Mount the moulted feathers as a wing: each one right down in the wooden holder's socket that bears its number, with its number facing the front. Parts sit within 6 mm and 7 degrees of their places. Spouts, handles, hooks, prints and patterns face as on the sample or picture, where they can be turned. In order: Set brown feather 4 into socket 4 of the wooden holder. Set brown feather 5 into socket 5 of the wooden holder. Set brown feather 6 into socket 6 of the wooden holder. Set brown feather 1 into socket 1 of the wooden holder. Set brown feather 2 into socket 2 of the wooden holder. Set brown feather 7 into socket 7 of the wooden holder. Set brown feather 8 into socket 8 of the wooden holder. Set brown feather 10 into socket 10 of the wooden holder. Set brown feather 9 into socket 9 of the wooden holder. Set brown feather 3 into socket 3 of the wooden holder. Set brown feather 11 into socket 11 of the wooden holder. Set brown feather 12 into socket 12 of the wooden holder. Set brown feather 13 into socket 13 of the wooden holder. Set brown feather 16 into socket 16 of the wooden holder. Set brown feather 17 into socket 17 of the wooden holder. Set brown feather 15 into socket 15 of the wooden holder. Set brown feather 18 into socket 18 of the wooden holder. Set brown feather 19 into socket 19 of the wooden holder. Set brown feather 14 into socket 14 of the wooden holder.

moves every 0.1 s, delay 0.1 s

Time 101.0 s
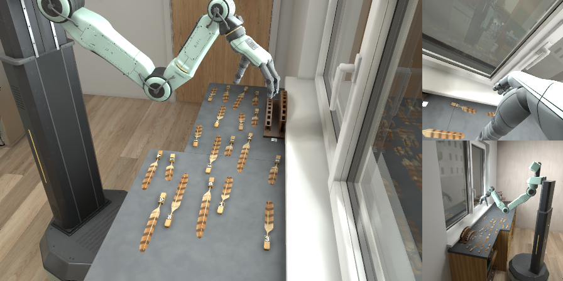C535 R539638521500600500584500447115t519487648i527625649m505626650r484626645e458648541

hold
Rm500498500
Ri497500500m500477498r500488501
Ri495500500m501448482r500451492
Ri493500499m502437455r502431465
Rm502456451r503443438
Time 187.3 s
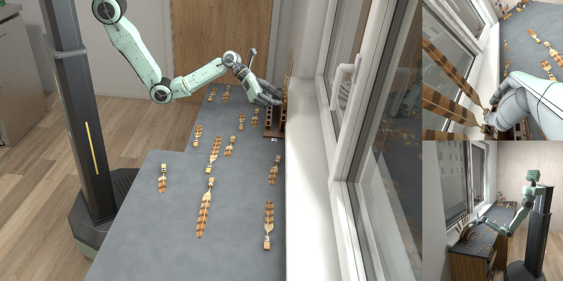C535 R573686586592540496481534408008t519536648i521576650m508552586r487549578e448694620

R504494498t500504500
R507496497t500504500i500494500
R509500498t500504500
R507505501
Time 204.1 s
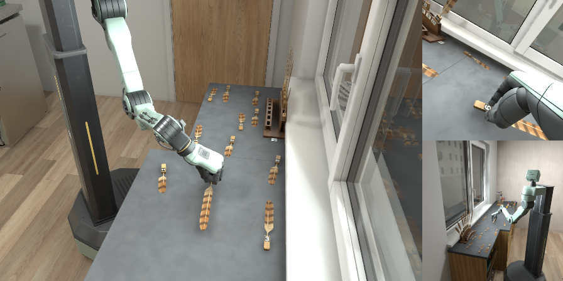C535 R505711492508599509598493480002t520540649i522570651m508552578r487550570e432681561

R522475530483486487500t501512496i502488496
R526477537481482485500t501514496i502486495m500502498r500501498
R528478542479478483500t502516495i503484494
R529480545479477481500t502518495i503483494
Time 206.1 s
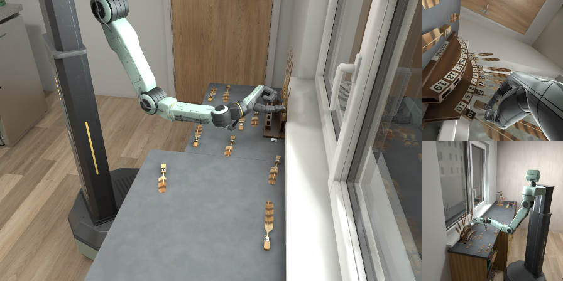C535 R575687577598518493516450585002t520540649i522569651m508554575r487551567e441694597

Rt502510497i502489497
Rt502509497i502491497
hold
Ri501490497
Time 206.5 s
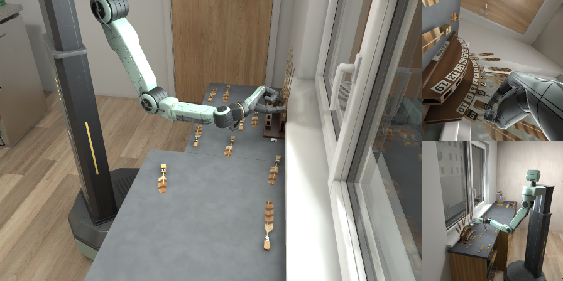C535 R575687577598519493516449585003t520540648i522570651m508554575r487551567e442694596

R499502503498500498500t501510498
R499505505497501497500
R500507506498501498500
R500507504
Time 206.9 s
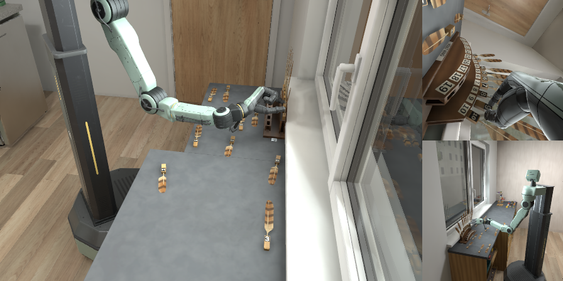C535 R575689579598516492515451586003t520540649i522570651m508554575r487551567e441695598

R500505502
R500502501
Rt502511497i502487496
Rt502513496i502485495
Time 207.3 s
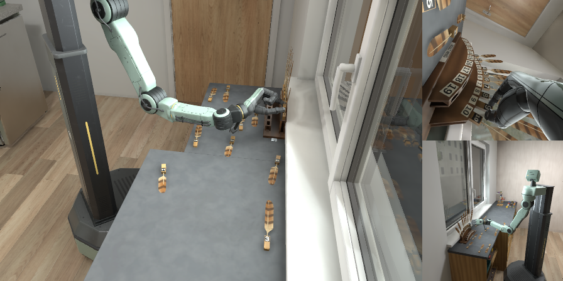C535 R575690579598515492515451586003t519540649i521570651m508554575r487551567e441695598

Rt503516495i503483494
R500503501i503482494
R500504502t503517494i503482493
R501506503t503516495i503482494
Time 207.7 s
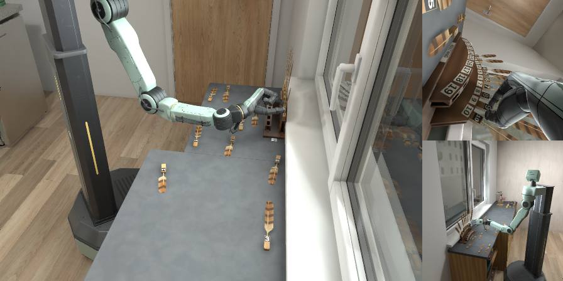C535 R575691579598515492515451586002t519541649i521570651m508554575r487551567e441695598

R501507503t503515495i503483494
R501509503502499502500
R502510504503498503500
R502508503
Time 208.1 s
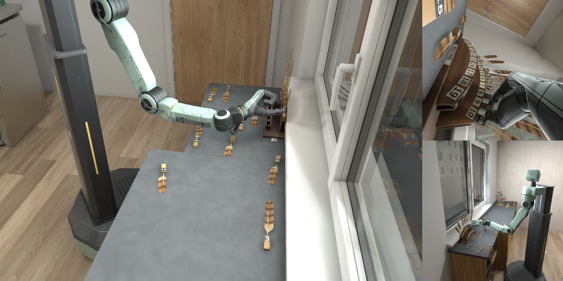C535 R576693580598517493515450585002t519541648i521570651m508554575r487551567e441695598

R501506502
Rt504514496
Ri503483494
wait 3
R502505501
hold
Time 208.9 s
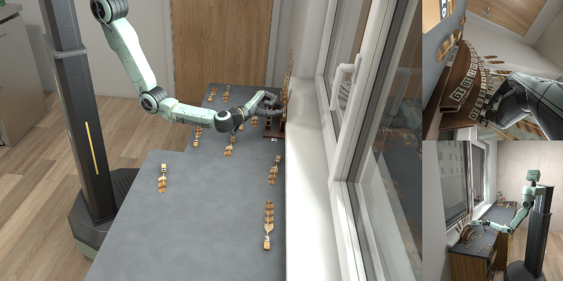C535 R576694580598517494514450585002t518541648i521570651m508554575r487551567e442694598

hold
R501504501t504510497i502487496
R500504501t501503499i500496499
R498504501t500499500i500501500
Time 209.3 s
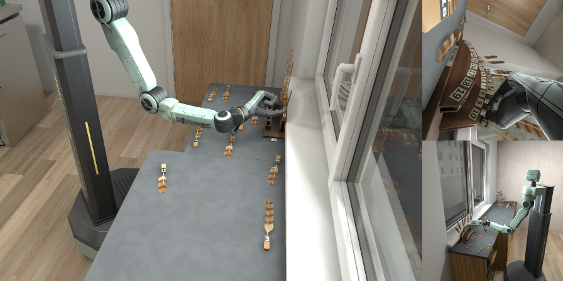C535 R576694580598517494514450585002t518541648i521571651m508554575r487551567e441695598

R495503501
R491500502t501498500
R484497502i500501500
R476487502t501496500i500503499m500500501r500500501
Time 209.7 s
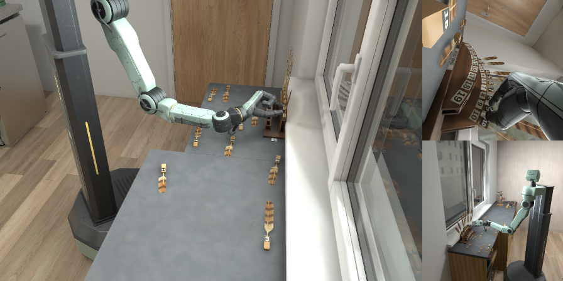C535 R570693581598518494515450585005t518539648i521572651m508554575r487551567e438696599

R470477503t501493500i499507499m500500502r500498506
R471469505t501491500i499509499m500498508
R477467506i499507500m500496508r500499507
R485474504m500499508r500499506
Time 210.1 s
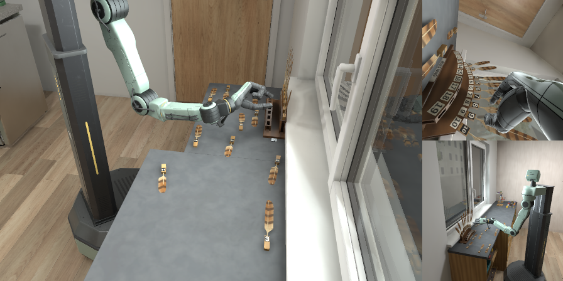C535 R560682583598518494515450585016t519531648i520581650m508552583r487549574e429700603

R491484502m500501505r500499505
R496493501t501500501m500502504r500499503
R499498501m500500503r500500502
hold
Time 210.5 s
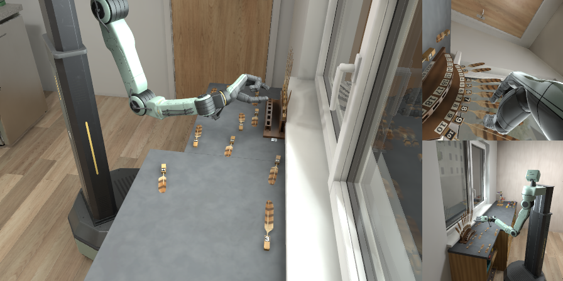C535 R557678583598518494515450585018t519530649i520582650m508552588r487548579e428700604

hold
B500500499
B496500493
B488500482
B480501469
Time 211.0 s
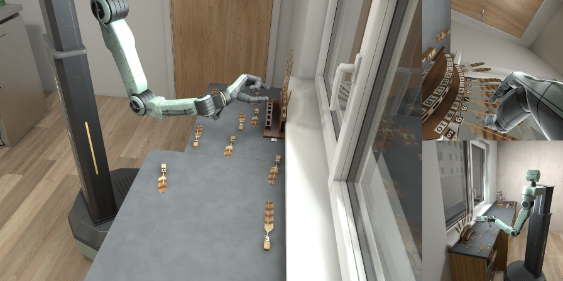C535 R555678578598518491517450585018t520530649i520582650m508552589r487549580e426700601

R497498497 B473501458
B468501451
B465502446
R500500500 B465502443
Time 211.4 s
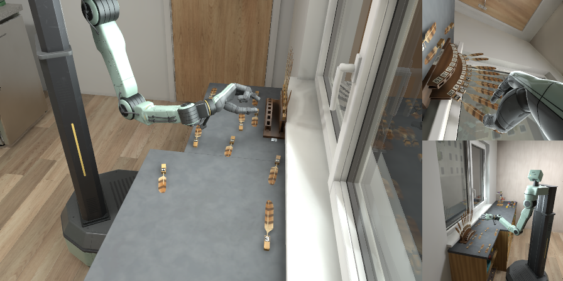C535 R539677552596518479527450582018t520530649i520582650m508552589r487549580e412700590

B466502446
B469501452
B473501459
B480501468
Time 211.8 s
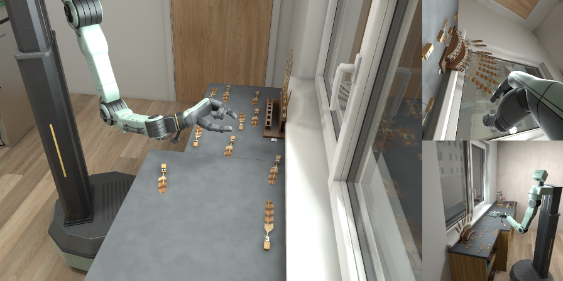C535 R514677521592518464540449577018t520530649i520582650m508552589r487549580e396700580

B488500480
R502501502 B496500492
B501500493
B504500486
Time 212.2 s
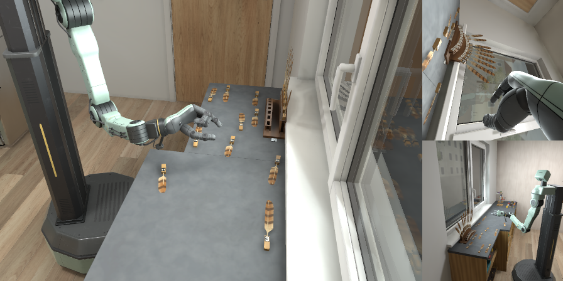C535 R506678513590518459544450574018t520530649i520582650m508552589r487549580e392700578

B505500476
B505500468
R499500499 B506500461
B508500454
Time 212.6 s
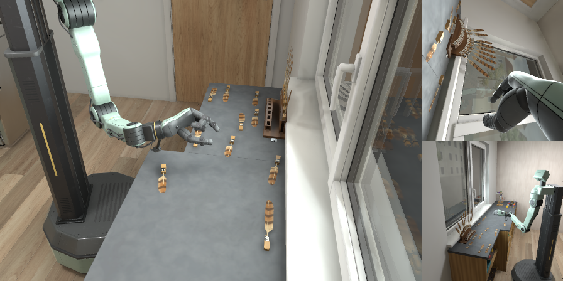C535 R501678502586518453549450571018t520530649i520582650m508552589r487549580e392700575

B510500448
B511500443
R500500499 B511500439
B512500436
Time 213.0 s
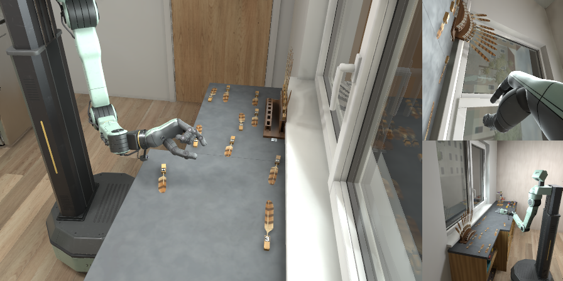C535 R488678480578518439560450562018t520530649i520582650m508552589r487549580e392700569

B512499435
B512499433
R500500500 B512499434
B512499436
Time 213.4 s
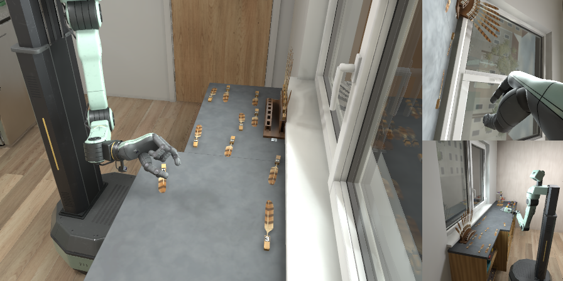C535 R466678456564518425571450549018t520530649i520582650m508552589r487549580e391700562

B511499439
B510500443
B510500449
B509500454
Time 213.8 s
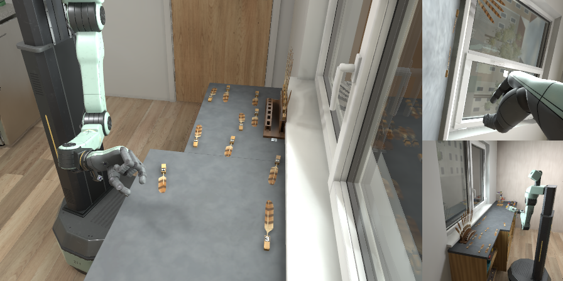C535 R443678439550518415579450535018t520530649i520582650m508552589r487549580e388700557

R501500500 B507500460
B506500468
R500499501 B505500477
R501500501 B503500485
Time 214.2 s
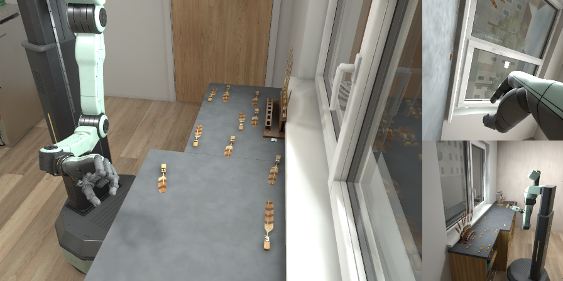C535 R427677430539518410582450526018t520530649i520582650m508552589r487549580e386700554

R502500501 B501500493
hold
hold
hold
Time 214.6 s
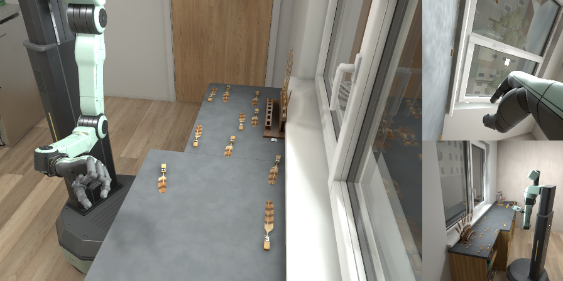C535 R425677429538518409583450524018t520530649i520582650m508552589r487549580e386700554

hold
hold
hold
R500501500
R500507500e500507500
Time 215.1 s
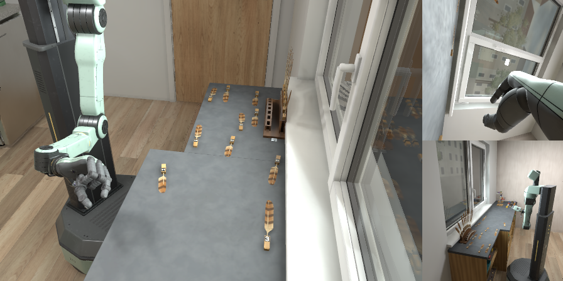C535 R425677429538518409583450524018t520530649i520582650m508552589r487549580e386700554

R500516500e500516500
R500521500e500521500
R500520500e500521500
R500516500e500518499
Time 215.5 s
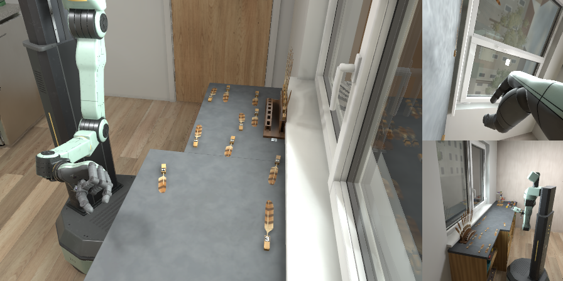C535 R425685429538518409583450524018t520530649i520582650m508552589r487549580e386708554

R500508500e500510499
hold
hold
hold
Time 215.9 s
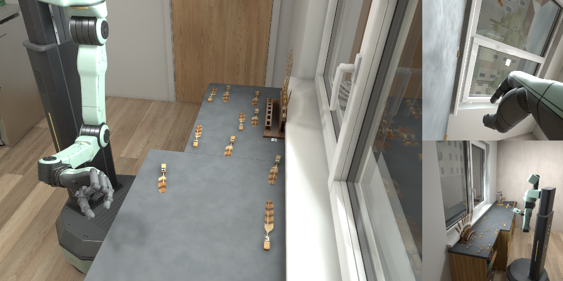C535 R425688429538518409583450524018t520530649i520582650m508552589r487549580e386711554

hold
R506501500500499500500t500504500i500497500
R513502501501498500500t500506500i501495500
R523503501505496499500t500506500i501494500
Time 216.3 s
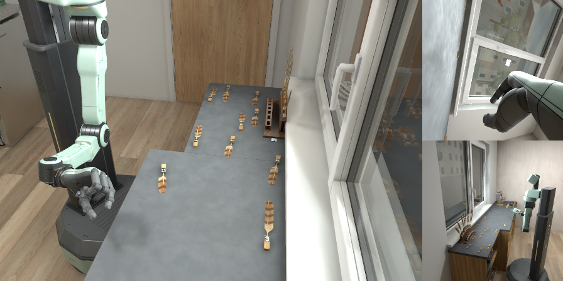C535 R429689429540519410582449525011t520535649i521579650m508552589r487549580e387711554

R533504500510495499500t500505500i501494500
R542506499517495498500t500501500i500499500
R547506499523495497500t500505499i500495499r500500499
R546505499526498496500t500501500i500499500r500499500
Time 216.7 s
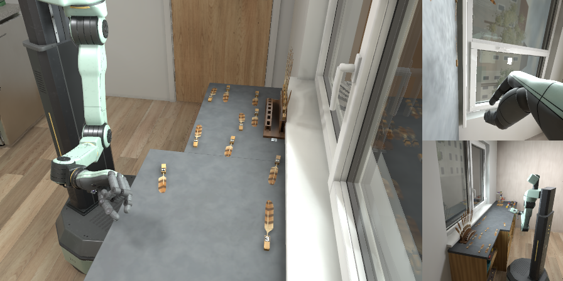C535 R446691429546538420579441518006t520538649i521575650m508552589r487549580e391709549

R542505499527501496500t500505499i500495499m500500499r500500499
R540504499526502496500t499500500i500501500m500501501r500500501
R539504499526504495500i500500501
R538505498526506494500i500501501
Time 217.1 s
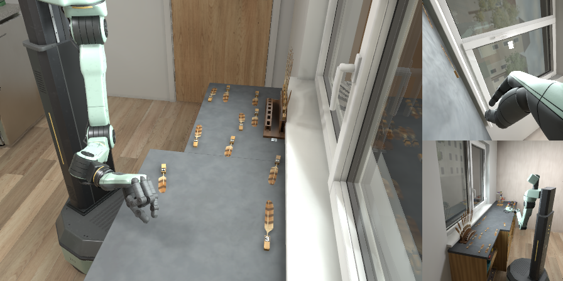C535 R464695429547563439575435490003t519540648i521573650m508553590r487548580e397706542

R536504498525508494500t500499500
R535504498524509494500
R535505497523510493500
R535506498522512492500
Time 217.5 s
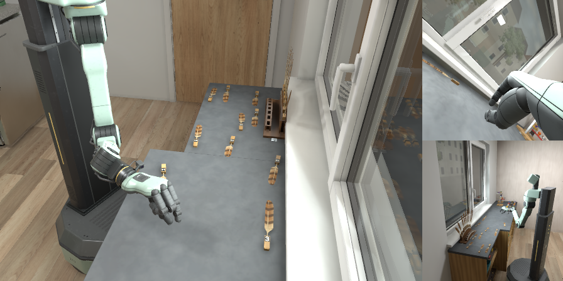C535 R480698429548578460565438457004t519540648i521573651m508553590r487548580e405703537

R534506498522513492500
R534506498521514492500
R534506498520515491500
R534507499519515491500
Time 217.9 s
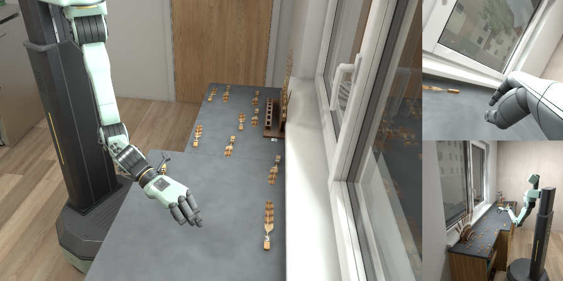C535 R495701429552582476546450427004t519540648i521573651m508553590r487548580e413700535

R535507500517516491500
R536508500516516491500
R536509500515516491500
R538509500514517491500
